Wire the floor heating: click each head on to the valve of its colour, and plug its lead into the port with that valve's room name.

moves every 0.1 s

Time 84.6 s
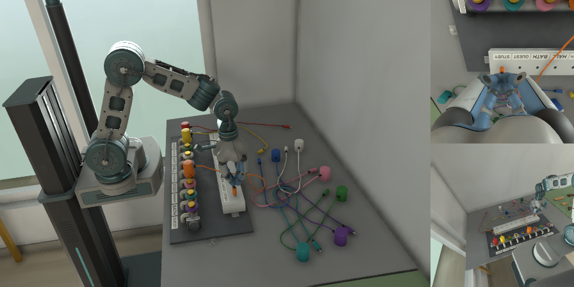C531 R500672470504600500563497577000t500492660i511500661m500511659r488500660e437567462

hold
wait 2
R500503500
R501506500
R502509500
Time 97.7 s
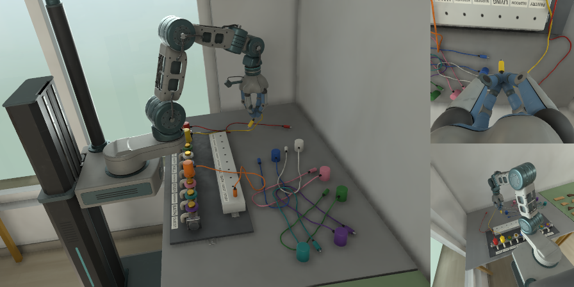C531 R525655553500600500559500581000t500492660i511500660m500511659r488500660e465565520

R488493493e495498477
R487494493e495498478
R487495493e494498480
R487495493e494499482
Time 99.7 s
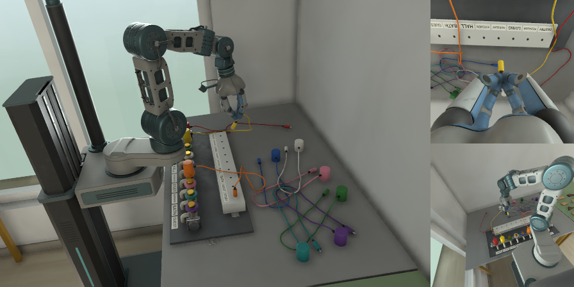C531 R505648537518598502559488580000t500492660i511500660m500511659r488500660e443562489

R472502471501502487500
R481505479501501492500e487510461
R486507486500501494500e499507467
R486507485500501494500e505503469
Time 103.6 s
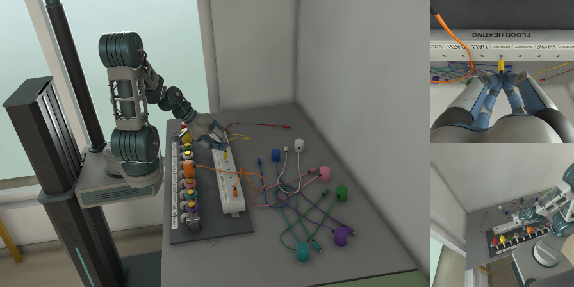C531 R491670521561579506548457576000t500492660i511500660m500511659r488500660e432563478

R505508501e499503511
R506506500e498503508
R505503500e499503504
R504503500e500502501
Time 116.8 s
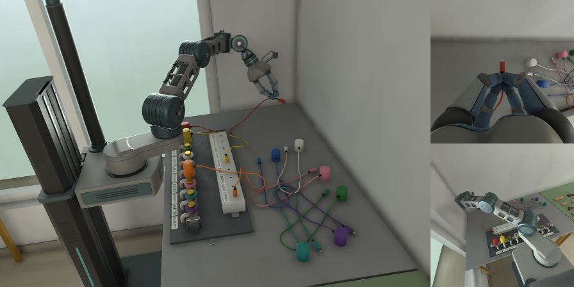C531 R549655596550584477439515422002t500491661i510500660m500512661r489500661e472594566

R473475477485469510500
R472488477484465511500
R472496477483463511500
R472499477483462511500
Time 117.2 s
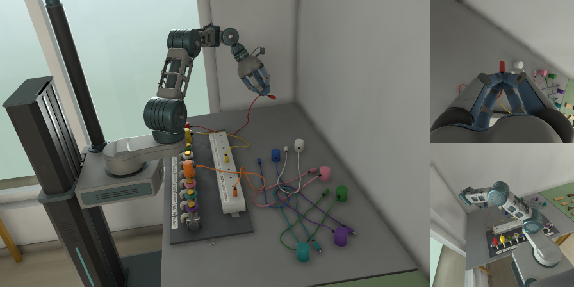C531 R537648587549585482484488402002t500491661i510500660m500512661r489500661e466580549

R472500478483461511500
R472500477483461510500
R472500478484461509500
R472500478484461509500
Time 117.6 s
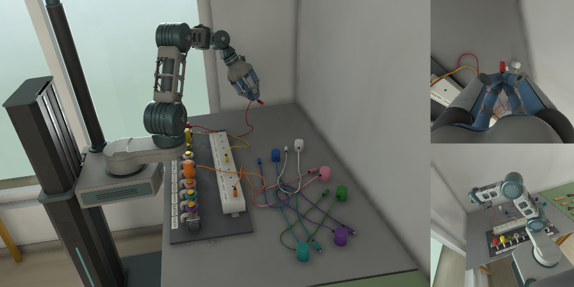C531 R526648577547588487541466416002t500491661i510500660m500512661r489500661e460571532

R473500478484461508500
R473500478484461507500
R473499478485460507500
R472499478485460507500
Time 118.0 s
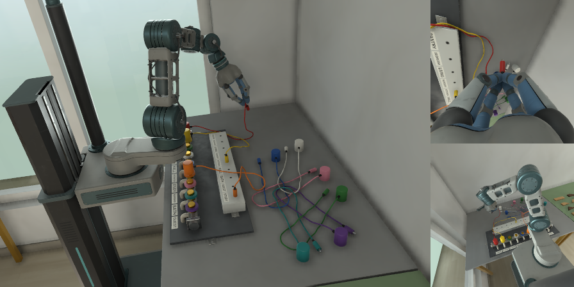C531 R514648568544589493582457462002t500491661i510500660m500512661r489500661e454565516

R473500477485460506500
R473500478485460504500
R473500478485460504500
R472500478485460503500
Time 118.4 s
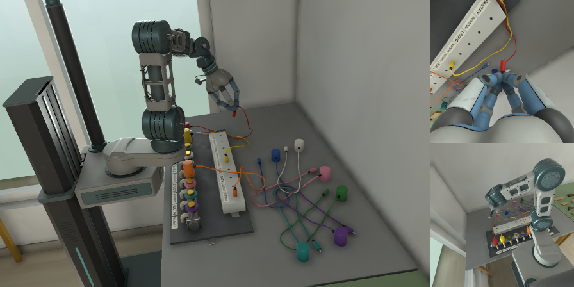C531 R502648558542591499588460524002t500491661i510500660m500512661r489500661e449562500

R473501479486460503500
R473506479488465501500
R474512479490472499500
R479522484493482495500e496500486
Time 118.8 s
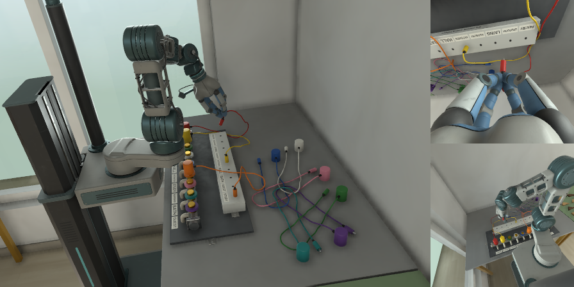C531 R491651549541591504563468571002t500491661i510500660m500512661r489500661e446562486

R485530489497491491500e496499503
R491533493500497487500e493500519
R496530498501499486500e491503529
R498522500501500489500e490505528
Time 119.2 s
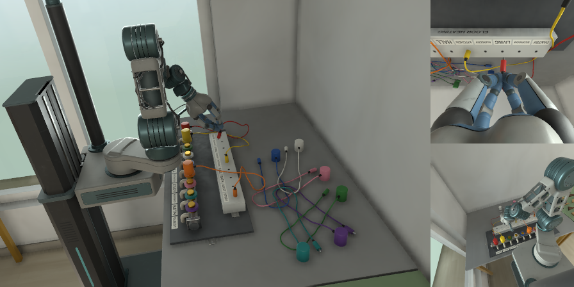C531 R487664545556583506551460577002t500491661i510500660m500512661r489500661e443563492

R499514501501500493500e492505519
R499507500
hold
R500500500500500500500
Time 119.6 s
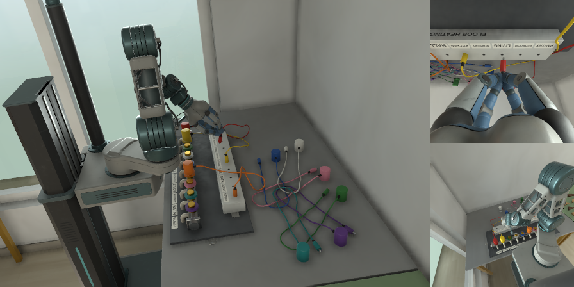C531 R487667546561579507548456576002t500491661i510500660m500512661r489500661e441564497

hold
hold
hold
hold
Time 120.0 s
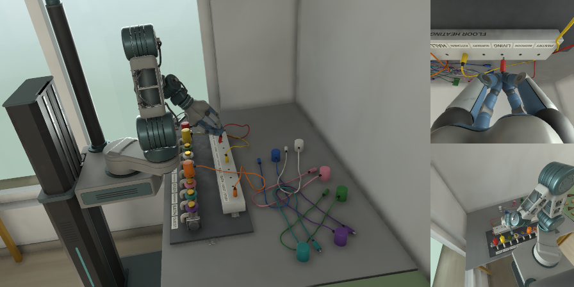C531 R487667546561579507548456576002t500491661i510500660m500512661r489500661e441564497

hold
hold
hold
hold
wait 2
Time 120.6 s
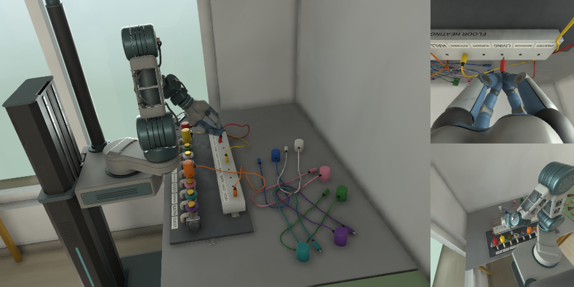C531 R487667546561579507548456576002t500491661i510500660m500512661r489500661e441564497

hold
hold
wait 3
R502502499
R503505499
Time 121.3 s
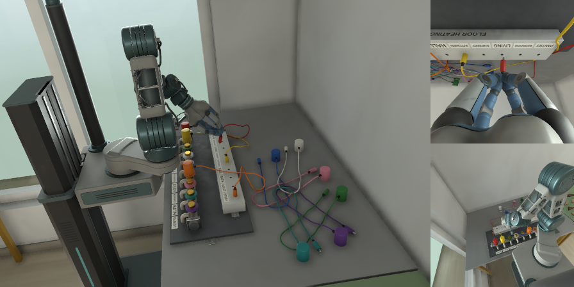C531 R487668546561579507548456576002t500491661i510500660m500512661r489500661e441564497

R505508498e497503504
R506509498e497504504
R505507498
R506505500
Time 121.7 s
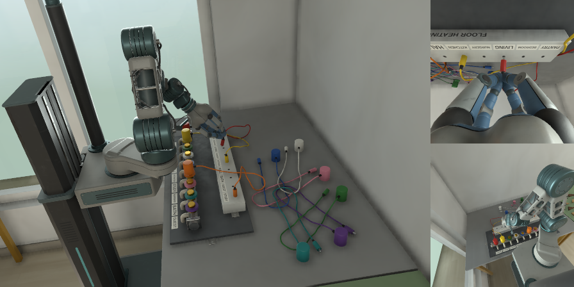C531 R490671545561579507548456576002t500491661i510500660m500512661r489500661e440565499

R506504500
R505504500
R503503501
R502502501500500501500
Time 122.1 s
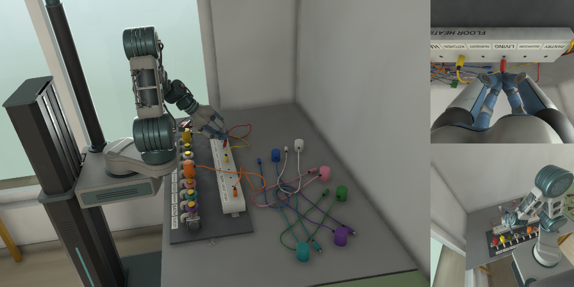C531 R492673545561579507548456576002t500491661i510500660m500512661r489500661e441566501

R501500501500500506500
R501499500499500511500
R502498500498500515500
R502497501498500517500
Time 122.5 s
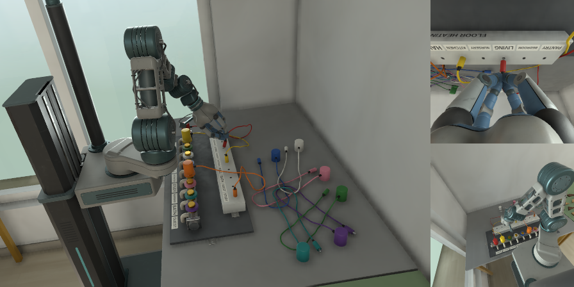C531 R492672545550587505554465577002t500491661i510500660m500512661r489500661e444565497

R501498501499500519500
R501499501499500519500
R502499501499500519500
R502500501499500518500
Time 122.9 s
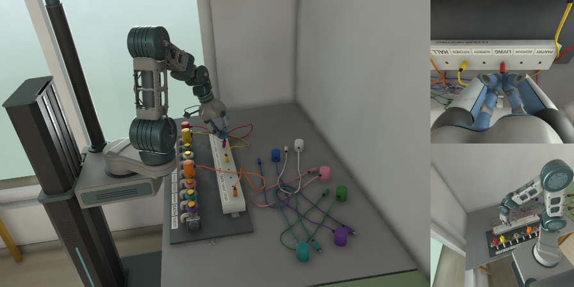C531 R492672546525597503561482577002t500491661i510500660m500512661r489500661e449565494

R502501500499500517500
R501501500499500514500
R501501500499500508500
R500502500499500503500
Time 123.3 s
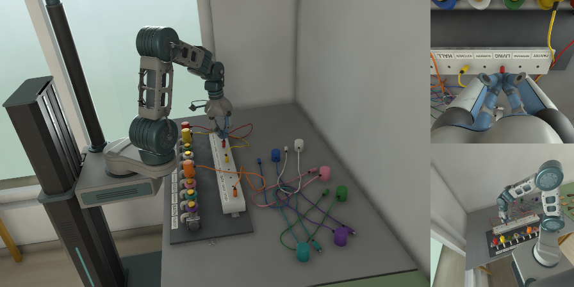C531 R492671546506600501563495578002t500491661i510500660m500511661r489500661e454566496

hold
hold
hold
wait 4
R500504500
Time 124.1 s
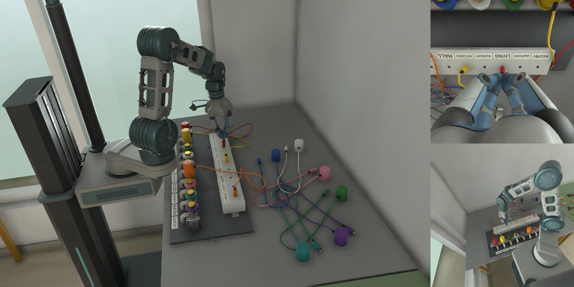C531 R492672546506600501563496578002t500491661i510500660m500511661r489500661e454566497

R500507500
R500510500
R500513500
R499514499
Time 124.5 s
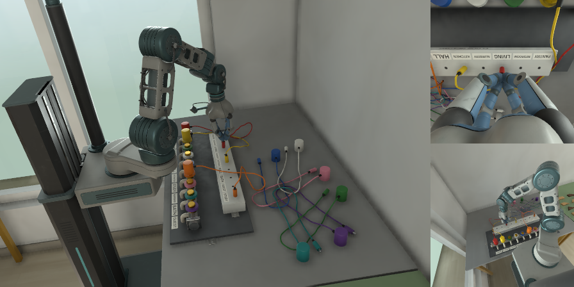C531 R493675546506600501563496578002t500491661i510500660m500511661r489500661e455567498

R499514499
R499514500
R499514499
R499514499
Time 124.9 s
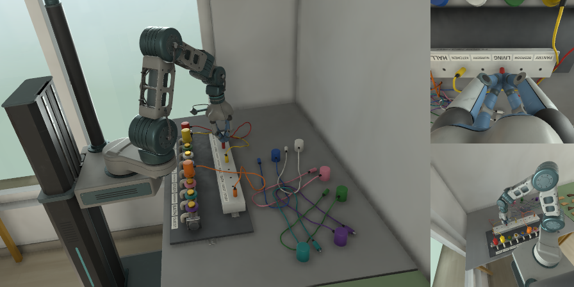C531 R492676546506600501563495578001t500492660i509500660m500511661r489500661e456567499

hold
hold
R500511499t500508495i490500494m500488493r512500493
R500508499t500494498i505500497m500503496r497500496
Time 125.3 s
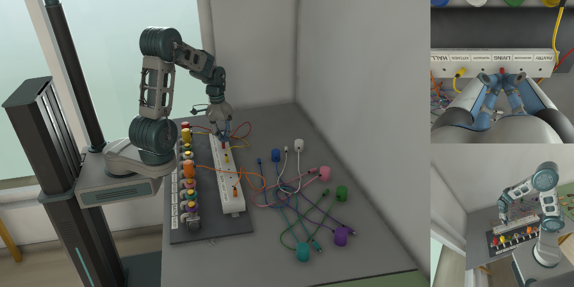C531 R492676546506600501563496578001t500491660i510500660m500512660r489500660e456567499

R500505499t500478498i521500498m500519497r480500497
R500500499t500474499i526500499m500524498r475500498
R501492500t500477499i523500499m500525499r474500499
R502484500500501500500t500489499i512500499m500513499r487500499
